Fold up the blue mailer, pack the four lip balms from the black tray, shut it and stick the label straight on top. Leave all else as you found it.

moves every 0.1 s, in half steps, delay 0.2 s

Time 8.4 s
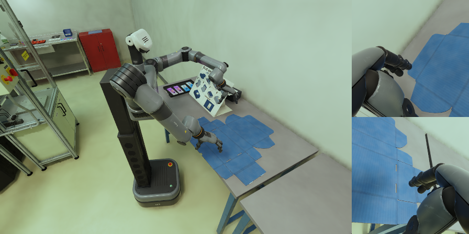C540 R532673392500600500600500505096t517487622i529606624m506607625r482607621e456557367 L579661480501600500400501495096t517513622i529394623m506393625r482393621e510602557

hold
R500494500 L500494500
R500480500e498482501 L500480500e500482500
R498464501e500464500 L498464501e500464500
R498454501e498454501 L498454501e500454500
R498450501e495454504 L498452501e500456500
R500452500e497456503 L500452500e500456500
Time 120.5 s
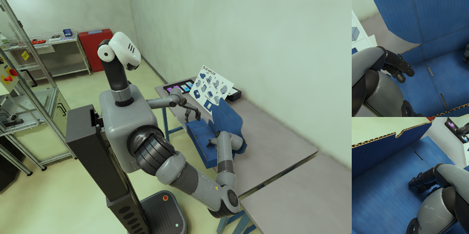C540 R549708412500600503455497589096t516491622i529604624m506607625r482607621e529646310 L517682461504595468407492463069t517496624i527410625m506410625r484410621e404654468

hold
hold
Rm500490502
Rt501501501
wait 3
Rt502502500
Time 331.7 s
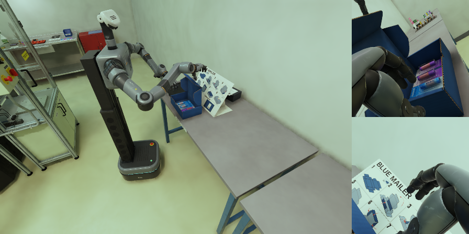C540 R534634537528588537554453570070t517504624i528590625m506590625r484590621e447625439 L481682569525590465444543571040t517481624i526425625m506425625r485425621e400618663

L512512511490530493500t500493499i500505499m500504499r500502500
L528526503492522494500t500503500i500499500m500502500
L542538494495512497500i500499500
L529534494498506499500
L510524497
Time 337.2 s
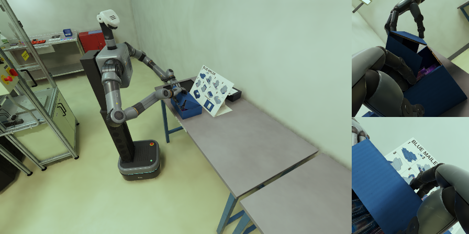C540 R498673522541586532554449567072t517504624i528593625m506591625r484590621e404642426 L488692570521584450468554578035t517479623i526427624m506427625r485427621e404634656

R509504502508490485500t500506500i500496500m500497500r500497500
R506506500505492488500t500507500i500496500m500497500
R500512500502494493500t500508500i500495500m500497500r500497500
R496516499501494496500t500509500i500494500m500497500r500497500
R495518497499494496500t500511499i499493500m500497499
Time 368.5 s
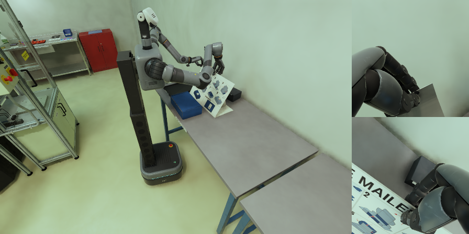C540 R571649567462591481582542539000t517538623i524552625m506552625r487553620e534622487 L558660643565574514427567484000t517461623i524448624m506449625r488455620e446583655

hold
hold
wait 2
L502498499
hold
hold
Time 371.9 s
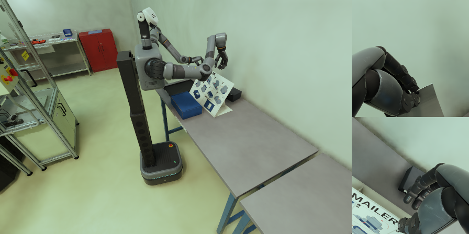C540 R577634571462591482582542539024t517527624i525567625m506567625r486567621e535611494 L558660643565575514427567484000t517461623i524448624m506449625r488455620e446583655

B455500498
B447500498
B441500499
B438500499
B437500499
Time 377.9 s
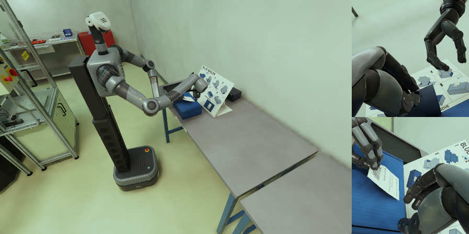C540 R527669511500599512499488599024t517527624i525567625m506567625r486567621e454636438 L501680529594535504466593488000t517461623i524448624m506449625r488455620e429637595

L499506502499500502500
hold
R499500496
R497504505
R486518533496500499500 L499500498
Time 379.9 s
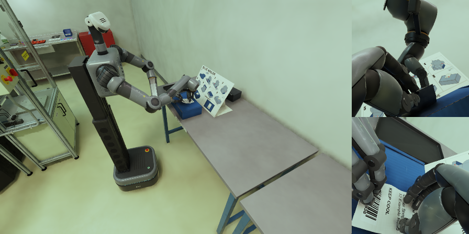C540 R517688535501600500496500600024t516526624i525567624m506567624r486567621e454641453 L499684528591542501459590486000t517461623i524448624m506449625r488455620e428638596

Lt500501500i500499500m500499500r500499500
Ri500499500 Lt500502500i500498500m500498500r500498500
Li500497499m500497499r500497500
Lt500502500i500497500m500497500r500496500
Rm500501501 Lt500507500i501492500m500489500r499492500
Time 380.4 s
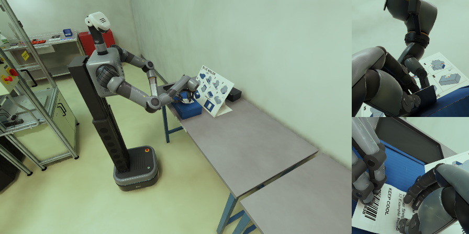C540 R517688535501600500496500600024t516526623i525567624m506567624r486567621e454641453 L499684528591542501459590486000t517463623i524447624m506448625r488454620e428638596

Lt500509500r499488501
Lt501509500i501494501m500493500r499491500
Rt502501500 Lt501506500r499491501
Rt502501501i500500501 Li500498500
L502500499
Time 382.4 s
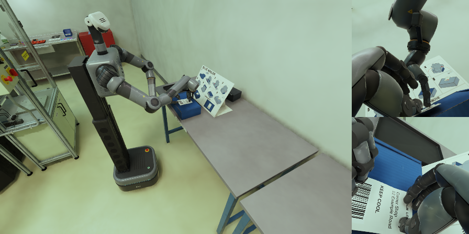C540 R517688535501600501496499600022t517528623i525567624m506567624r486567621e454641452 L492683525591542501459590486017t518470623i525437624m506437625r486437621e428639596

Rt501511498i500494499m500497500 L507504502
Rt501512497m500497499
Rt500506499m500498500
Rt499490502i500503501m500503501
hold
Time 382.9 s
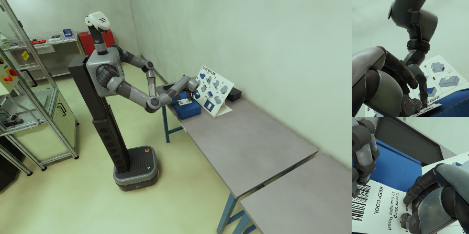C540 R517688536500600501496499600011t518537621i525565624m506564623r486567621e454641453 L493683525591542501459590486016t517469623i525437624m506437625r486437621e428639596

Ri500504502m500505502 L502500499501500502500t500502500i500498500m500498500r500498500
R503500495496498501500t500492502i500504502 L483486521507498510500
R499482498t500493502 L458468549516494520500t500502500i500498500m500498500r500498500
R484478494498498501500t500497501m500502501 L456462571517498524500t500503500i500497500m500497500r500497500e485440585
R465486487t500501500i500499499m500499500 L468466586510504522500i500498500m500498500e478424591
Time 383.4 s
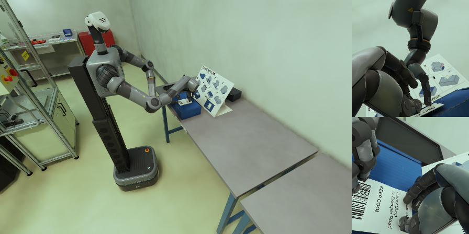C540 R517688535500600501495499600023t517528623i525568625m506568625r486567621e454641452 L491682527589545502456589488019t517471623i525436624m506436625r486436621e427637599

R455498480i500498499 L479472593505510519500t500504500i500496500m500496500r500496500e464414593
R457502479m500498499 L487478599501512518500t500502500i500498500m500498500r500498500e449406591
R471508487 L492480602499512519500t500505500i500495500m500495500r500495500e438402580
R491516496 L494480602499512519500t500502500i500498500m500498500r500498500e425400571
R498522501 L494482604499512519500t500506500i501494500m500494500r499494500e413404560
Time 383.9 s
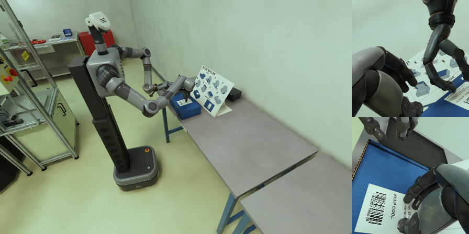C540 R508685531500600500495500600025t517526624i525568625m506568625r486567621e450644444 L483674551578562503438578499027t517475623i525431624m506432625r485431621e419616623

R498522501 L491482600499512519500e394422551
R500512500 L492486567499508513500e419454531
R499512498500500500500 L496496524r500499500
R501498498m500501501
R501480498
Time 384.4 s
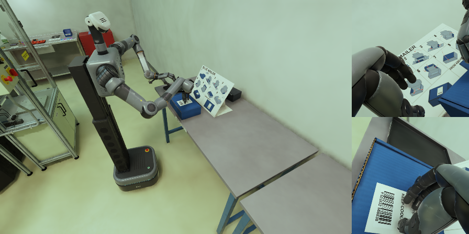C540 R507688531500600500495500600024t517526624i525567625m506566624r486567621e449645444 L480669576567574495426567506039t517481623i526425624m506425625r485425621e396594638

R488476495
R468486488 L498498501500500500500
R458498483 L496498501
R462500482
R478510488
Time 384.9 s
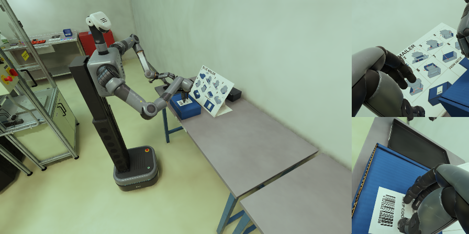C540 R504685529500600500494500600024t517527624i525567625m506567625r486567621e448645441 L481670576567574495426567506040t517481623i526425624m506425625r485425621e395594639

R493518496
R498522501
R498520501
R500512500
R499510498m500501500
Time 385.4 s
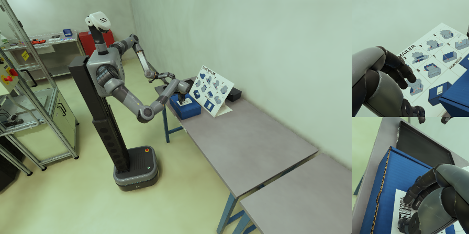C540 R498688527500600500494500600024t517527624i525567625m506567625r486567621e444647437 L481669576567574495426567506040t517481623i526425624m506425625r485425621e395594639

hold
Rm500501500
hold
hold
Rm500501501
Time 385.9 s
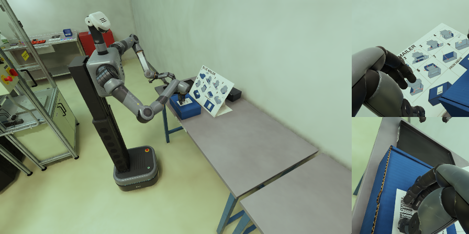C540 R498689527500600500494500600024t517527624i525567625m506567624r486567621e444647437 L480669576567574495426567506040t517481623i526425624m506425625r485425621e395594639

hold
Rt500499500 L502498499
Rm500502501
L500500500
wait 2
R499484498 L502500499
R504462493t500497500i500503500m500505501r500503500
R520454467506508498500m500503500
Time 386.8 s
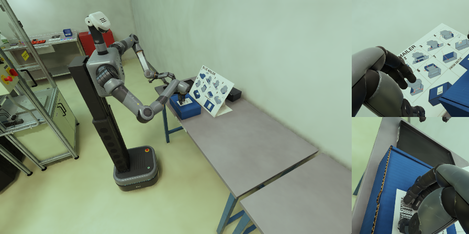C540 R498689527500600500494500600024t517526624i525567625m506566624r486567621e443648437 L480669576567574495426567506040t517481623i526425624m506425625r485425621e395594639

R530464437512516499500
R534468424515518500500t500497500i500503500m500502499r500503500
R538470421514518498500
R540470422512518499500t500495500i500505500m500504500r500504500
R539470425513518501500t500498500i500502500m500502500r500502500
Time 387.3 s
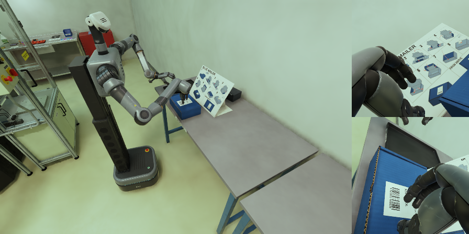C540 R504679516501600507504493600031t517523624i526570625m506571625r485571621e441645428 L480669576567574495426567506040t517481623i526425624m506425625r485425621e395594639

R537472427512518499500t500495500i500505500m500505500r500505500
R537472425512518499500t500498500i500502500m500502500r500502500
R536470423514518498500t500494500i501505500m500506500r499506500
R534472428512516499500m500504500
R521484457506510500500
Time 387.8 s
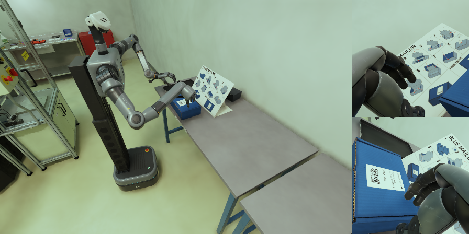C540 R514670495505598519521480596042t516518624i526576625m506576624r485576621e434643418 L480669576567574495426567506040t517481623i526425624m506425625r485425621e395594639

R509496487r500501500
Ri500501500
hold
R498498501
hold
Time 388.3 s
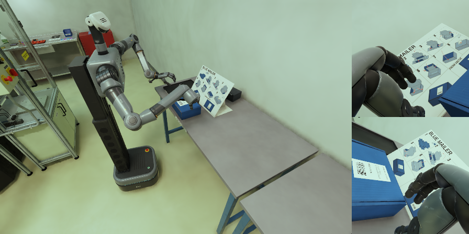C540 R519666485507597525528474592049t516514624i527579625m506580625r484580621e432642415 L480669576567574495426567506040t517481623i526425624m506425625r485425621e395594639

hold
hold
hold
hold
hold
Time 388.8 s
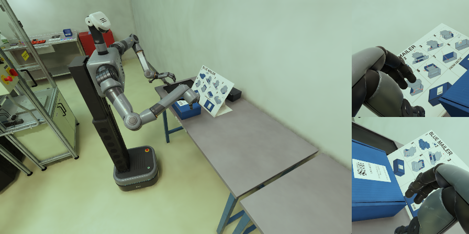C540 R519666485507597525528474593050t516514624i527580625m506580625r484580621e432642415 L480669576567574495426567506040t517481623i526425624m506425625r485425621e395594639

hold
hold
hold
hold
hold
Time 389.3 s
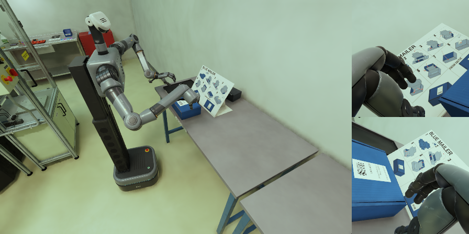C540 R519666485507597525528474593050t516514624i527580625m506580625r484580621e432642415 L480669576567574495426567506040t517481623i526425624m506425625r485425621e395594639

done
